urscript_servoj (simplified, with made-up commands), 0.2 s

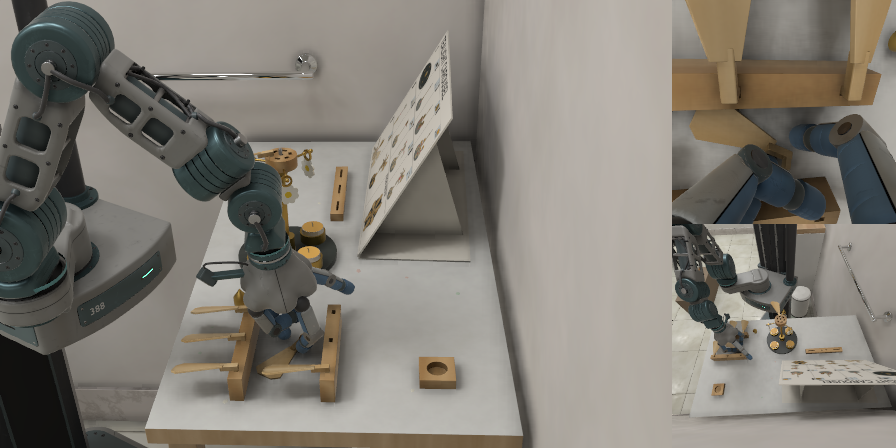R joints 46 -75 18 123 -10 31 -41, 459 95 19, 3 18 -98, 25 95 18, 69, tips 0 28 121, 20 0 157, 0 117 144, -20 0 157. Torso joints 578. Base. Camera 1058 -693 803, -47 72 -52, 85 53 -3
servoj([0.8008, -1.3032, 0.3219, 2.1506, -0.1744, 0.5488, -0.7152])
rq_move(145)
set_thumb([0.000, 0.028, 0.121])
set_index([0.020, 0.000, 0.157])
set_middle([0.000, 0.117, 0.144])
set_ring([-0.020, 0.000, 0.157])
set_torso([0.578])
set_base([0.000, 0.000, 0.0000])

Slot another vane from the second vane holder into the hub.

servoj([0.8070, -1.2846, 0.3332, 2.1328, -0.2149, 0.5839, -0.8249])
set_thumb([0.000, 0.029, 0.120])
set_ring([-0.020, 0.000, 0.158])
set_base([0.000, 0.000, -0.0002])
